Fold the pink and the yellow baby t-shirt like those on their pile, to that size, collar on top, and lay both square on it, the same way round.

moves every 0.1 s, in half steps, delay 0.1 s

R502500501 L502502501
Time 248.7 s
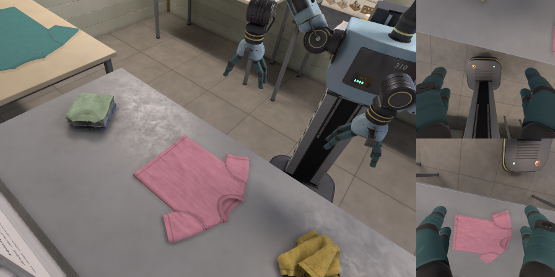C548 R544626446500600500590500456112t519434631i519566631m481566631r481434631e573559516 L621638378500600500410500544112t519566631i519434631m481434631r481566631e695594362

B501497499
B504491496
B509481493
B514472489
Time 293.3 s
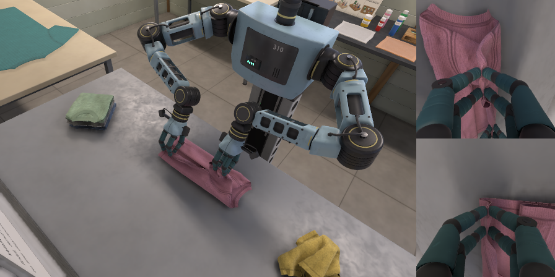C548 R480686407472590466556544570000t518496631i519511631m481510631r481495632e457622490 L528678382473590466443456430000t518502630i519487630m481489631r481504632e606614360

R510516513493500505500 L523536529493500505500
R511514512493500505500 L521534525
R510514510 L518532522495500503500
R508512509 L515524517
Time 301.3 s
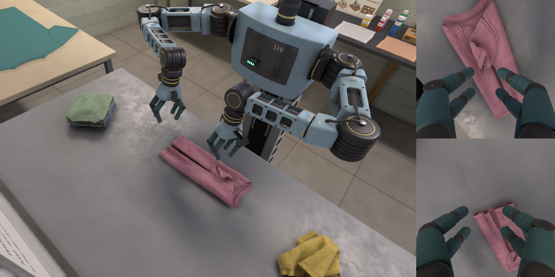C548 R476662429490599488588514545050t518467631i519533631m481533631r481467631e454611506 L526666393491599489410487458033t518525631i519476631m481475631r481524631e599607361

R460500540504542488500 L433514538503546490500
R463500537503540490500 L437514536502544491500
R465500533503538493500 L441516535503542493500
R469500529503536493500 L446518531502540494500
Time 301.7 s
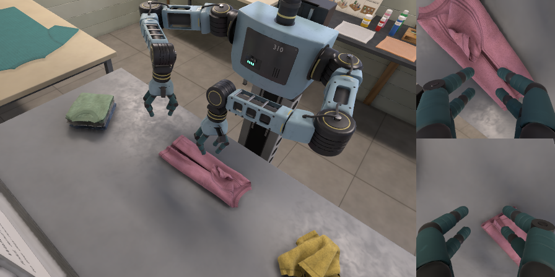C548 R469662435494599492597508525050t518467631i519533631m481533631r481467631e455610512 L516668398494600492402493480033t518525631i519476631m481475631r481524631e587608365

R472500529502534494500 L450518529503538497500
R471502526504534495500 L450520529503538497500
R471502526503536497500 L450522529503538497500
R471502526504536495500 L450524529503540497500
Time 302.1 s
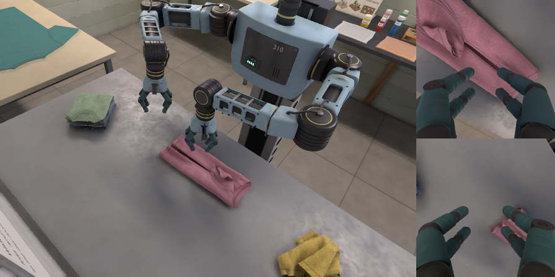C548 R465662439496600494600505507050t518467631i519533631m481533631r481467631e455610517 L508671403496600495400496500033t518525631i519476631m481475631r481524631e578609369

R471500526504536495500 L449526528503542497500
R473500524504536495500 L450528529503542497500
R473500524503536497500 L450530529501542498500
R473500524503536497500 L452532528501540498500
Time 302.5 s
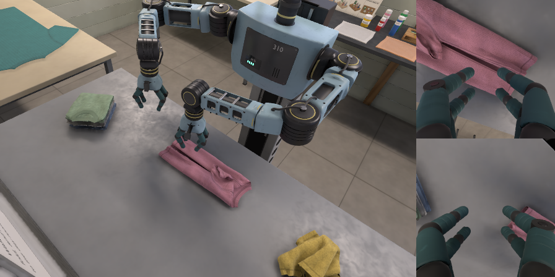C548 R460662442497600497599502488050t518467631i519533631m481533631r481467631e456609520 L500675407498600497402499522033t518525631i519476631m481475631r481524631e570611375

R474500523503536497500 L453530526501540498500
R477502522503534497500 L456530526501538498500
R478502521503532497500 L457528524503536500500
R479502519501528498500 L461526523503534500500
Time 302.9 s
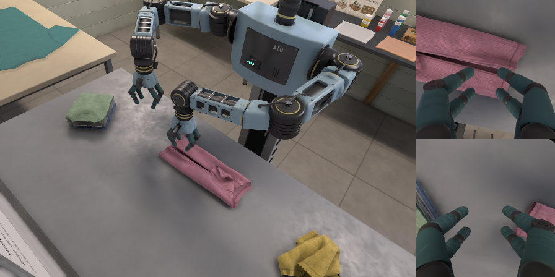C548 R456662446499600499595501470050t518467631i519533631m481533631r481467631e457609523 L492679411499600498409500541033t518525631i519476631m481475631r481524631e564613382

R481500518501526498500 L465524521503530500500
R485500516501522498500 L472522519501526498500
R487500513501518498500 L477518515501522498500
R492500509501514498500 L483514512500516500500
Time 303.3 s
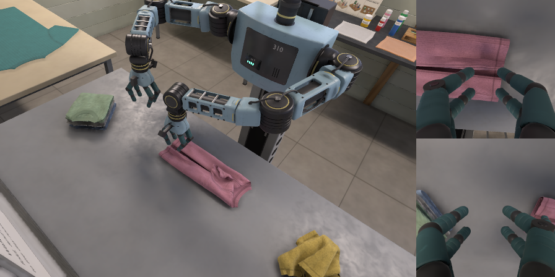C548 R453662448500600499590500457050t518467631i519533631m481533631r481467631e457608525 L487683414500600500417500555033t518525631i519476631m481475631r481524631e559615388

R495500506 L489510507500512500500
R497500503500506500500 L495506503
hold
hold
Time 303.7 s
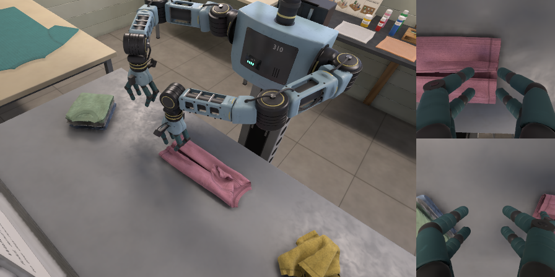C548 R451662449501600500588499453050t518467631i519533631m481533631r481467631e458608525 L485684415501600500420500560033t518525631i519476631m481475631r481524631e556616392

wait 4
R506500499 L503502500
hold
hold
hold
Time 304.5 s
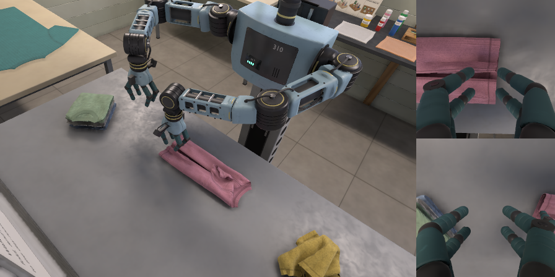C548 R452662449500600500588499452050t518467631i519533631m481533631r481467631e458608525 L485684415501600500421500561033t518525631i519476631m481475631r481524631e556616392

hold
L503506500
L502512501
L502520501
L502526504
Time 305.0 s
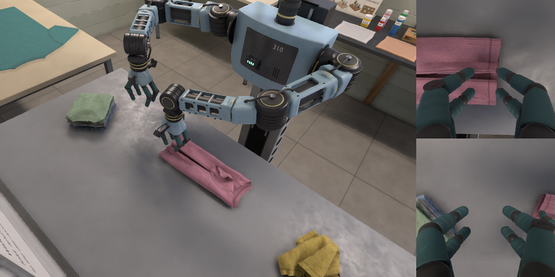C548 R452662449500600500588499452050t518467631i519533631m481533631r481467631e458608525 L485685415501600500421500561033t518525631i519476631m481475631r481524631e556617392

L502526504500500503500
L500524503
hold
L502510501
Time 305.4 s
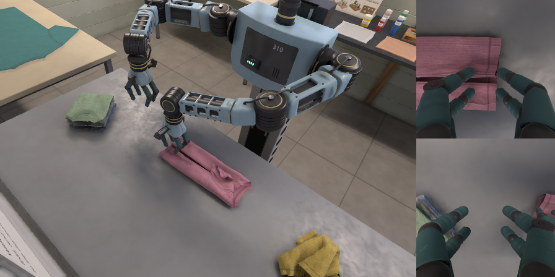C548 R452662449500600500588499452050t518467631i519533631m481533631r481467631e458608525 L485689415500600500421500561033t518525631i519476631m481475631r481524631e556618393

hold
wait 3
L503502500
L503506500
L503508500
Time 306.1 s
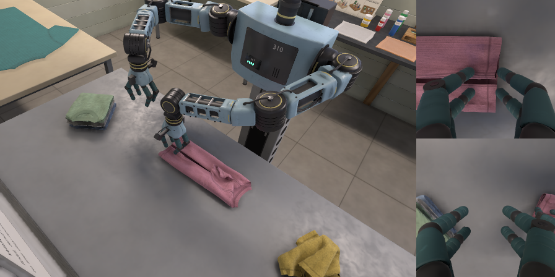C548 R452662449500600500588499452050t518467631i519533631m481533631r481467631e458608525 L485690416500600500421499561033t518525631i519476631m481475631r481524631e556619393

L503508500
L502508501
L502508501
L502508501
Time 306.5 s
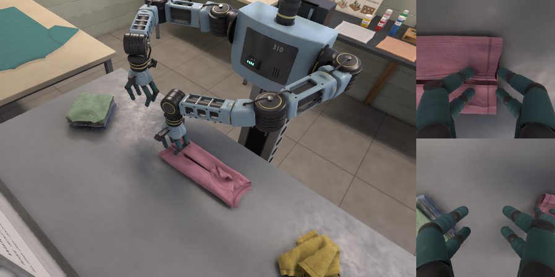C548 R452662449500600500588499452050t518467631i519533631m481533631r481467631e458608525 L485691416500600500421499561033t518525631i519476631m481475631r481524631e556619393

L503508500
L503508500
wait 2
Lt500495500i500505500m500505500r500494500
L502504501
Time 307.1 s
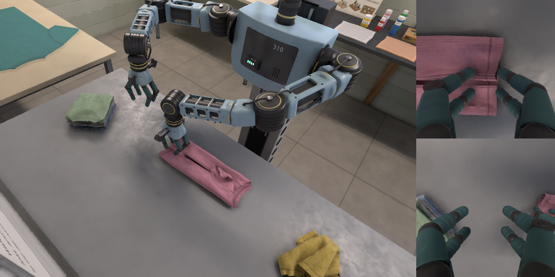C548 R452662449500600500588500452050t518467631i519533631m481533631r481467631e458608525 L485691416500600500421500561032t518524631i519476631m481476631r481524631e556620394

Lt500495500
L502506501t500495500i500505500m500504500r500494500
Lt500495500i500505500m500504500r500494500
Lt500495500m500504500r500494500
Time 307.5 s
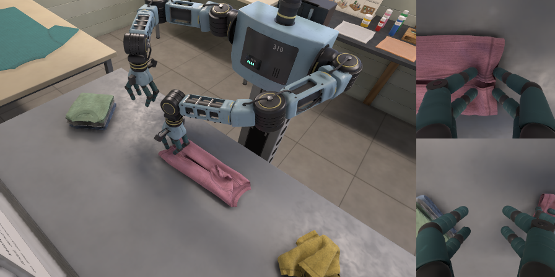C548 R452662449500600500588500452050t518467631i519533631m481533631r481467631e458608525 L485691416500600500421500561021t518518631i519481631m481480631r481517631e556620394

L502504501t500495500i500505500m500504500r500494500
Lt500495500m500504501r500494500
Lt500494500i500504501m500504501r500494500
L500506500t500494499i500504500m500504500r500494499
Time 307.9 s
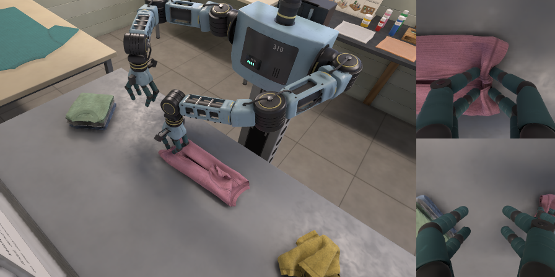C548 R452662449500600500588500452050t518467631i519533631m481533631r481467631e458608525 L485691416500600500421500561011t518512631i519485631m481484631r481511632e556620394

Lt500494500i500505500m500505500r500494500
Lt500494500i500506500m500506500r500494500
L502506501t500494500i500506500r500493500
L502506501t500493499i500501499m500501499r500492498
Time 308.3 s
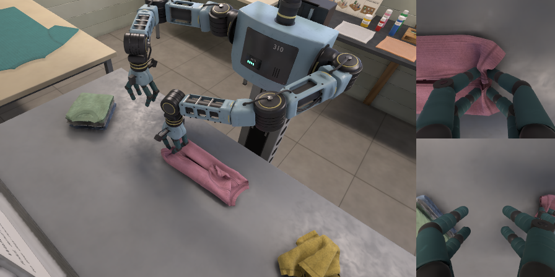C548 R452661449500600500588500452050t518467631i519533631m481533631r481467631e458608525 L485691416500600500421500561005t518507632i519486632m481486632r481508633e556620394

Lt500489495i500517493m500516494r500483492
L503506500t500473483i500540474m500539475r500461471
Lt500463468i500552450m500551452r500451446
Lt500462464i500554442m500552444r500450437
hold
